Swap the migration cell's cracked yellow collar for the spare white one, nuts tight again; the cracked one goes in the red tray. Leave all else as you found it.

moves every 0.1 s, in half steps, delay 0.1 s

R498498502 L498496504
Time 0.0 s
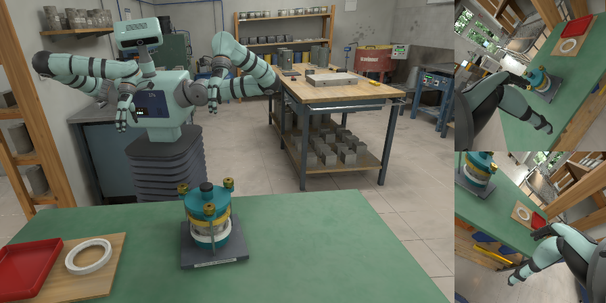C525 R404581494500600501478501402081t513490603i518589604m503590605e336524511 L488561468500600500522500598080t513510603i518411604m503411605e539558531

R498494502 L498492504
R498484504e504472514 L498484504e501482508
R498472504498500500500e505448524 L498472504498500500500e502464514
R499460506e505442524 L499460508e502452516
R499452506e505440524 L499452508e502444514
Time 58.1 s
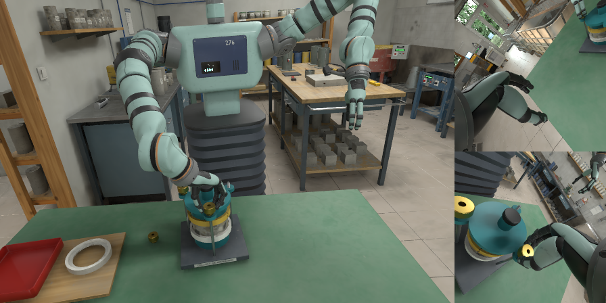C525 R482601387500600500587500549022t513521604i520556605m506557605e439523432 L582569432500600500519500598055t513495605i520427606m505427605e609479507

Rt500513497i499495499m500494498
Rt500504499i500498499m500498499
R498498502498510500500t501500500i500501500m500501500
R496498500498550500500t501499500i500501500m500501500
R496498502500592500500t501498500i500502500m500502500
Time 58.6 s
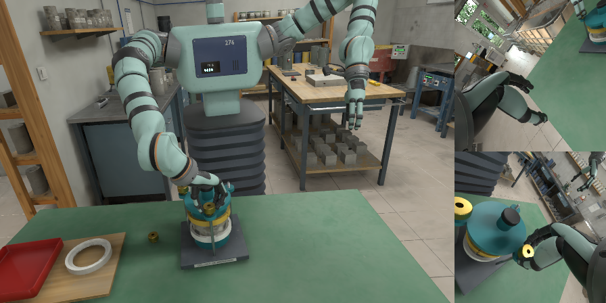C525 R482601387500600500591501541025t513520605i520557605m506558605e437521432 L582569432500600500519500598055t513495605i520427606m505427605e608479507

R496496502500610498500t500498500i500502500m500502500
R498496502500614498500t500497500i500502500m500503500
R498496504500614498500t500498500
R500494502498614498500m500501500
R500494500498614500500i500501500
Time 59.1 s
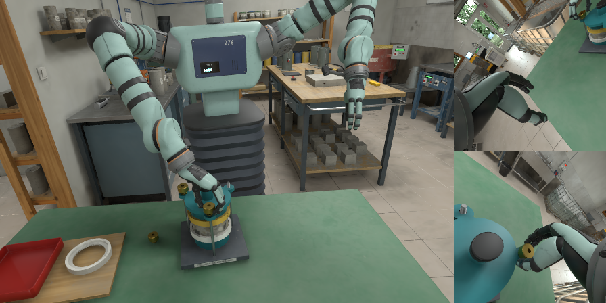C525 R482601387501600501574500433031t513517605i520560605m506562605e429501433 L581569432500600500519500598055t513495605i520427606m505427605e608479507

R500496500498614500500e567476504
R498496500498614500500t500501500e534512498
R494500503500614502500e517544492
R494500503500612502500e534548494
R495498505500612502500
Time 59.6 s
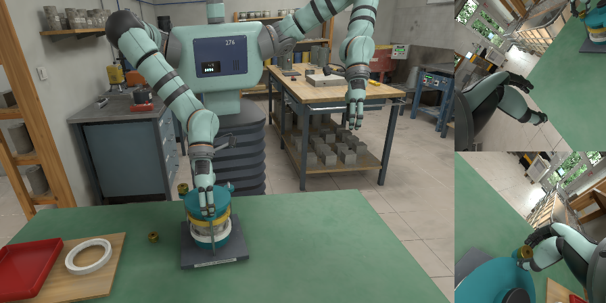C525 R482601386501600500485500401031t513517605i520561605m506562605e438502433 L582569432500600500519500598055t513495605i520427606m505427605e608479507

R498498504500614502500
R502496504500614502500
R504496502500612502500
R502498502498604500500
R500498504498564500500
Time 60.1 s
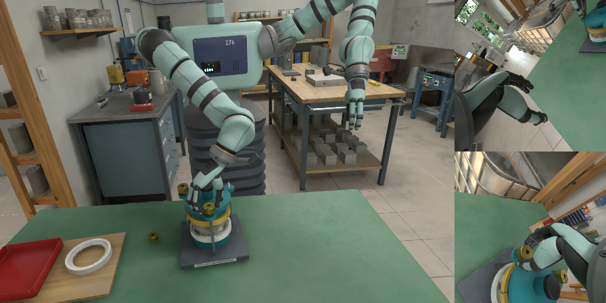C525 R482601387500600500403500475031t513517605i520561605m506562605e459517436 L582569432500600500519500598055t513495605i520427606m505427605e608479507

R498498504500522500500
hold
hold
R498496502500498500500t500503500i500497500m500497500
R498496502500496500500t500505500i500495500m500495500
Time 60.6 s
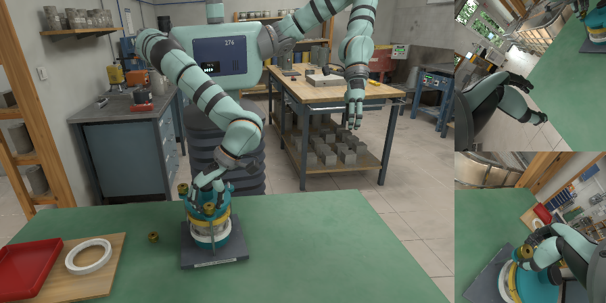C525 R482601387500600500401500485030t513518605i520560605m506561605e461519436 L581569432500600500519500598055t513495605i520427606m505427605e608479507

R498498502500492500500t500505500m500495500
R496498500500482500500t500509498i499497499m500497499
R496496500500446500500t502520493i498491497m499492496e477458493
R496496500500408500500t503529488i498486495m499488494
R494496501500392500500t502527489m499489495
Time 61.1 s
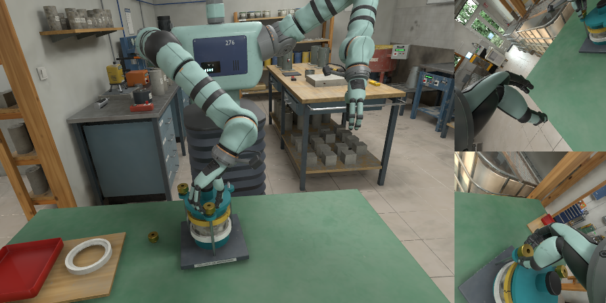C525 R482601387500600500416500446022t513522604i520557605m505557604e455511435 L582569432500600500519500598055t513495605i520427606m505427605e608479507

R494496503500388500500t502529489i499486496m500488496
R496496502502388500500t502528488e402484487
R496496500502388498500t502526490i498487496m500489496
R496498500500388498500t501522492i498489497m500490496
R496498500500388498500t501519494i498491498m500492497e424498503
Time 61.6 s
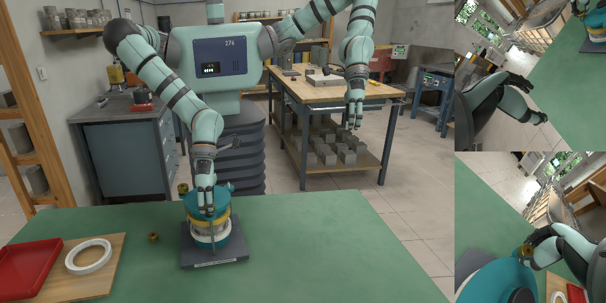C525 R482601387499600500507500400021t514523604i520557605m504557605e431506432 L581569432500600500519500598055t513495605i520427606m505427605e608479507

R496498500502390500500t500516495i498493498m501494498
R498498500500388500500t499514496i499494498m501495498
R500498500500388498500t499512496i499493498m500495498
R500496500500388498500t499513496e544500497
R500496502500388498500t500517495i499492498m500493498e525536493
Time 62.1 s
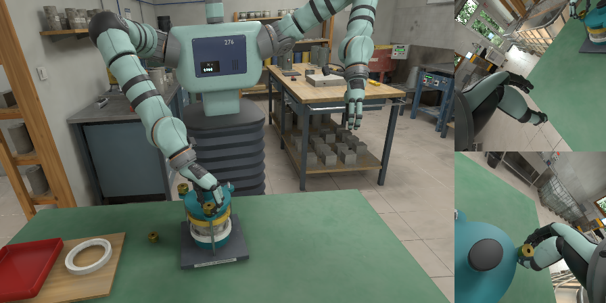C525 R482601387501600499591499459023t513521604i520556605m505557604e430502432 L581569432500600500519500598055t513495605i520427606m505427605e608479507

R500496502502388502500t501524492i499490497m500492497e517564492
R500496502502388502500t503528489i498489496m500490496e522594495
R498496502500398502500i498490497e542604499
R496496502500440502500t503526490
R498498504500480500500t502524491
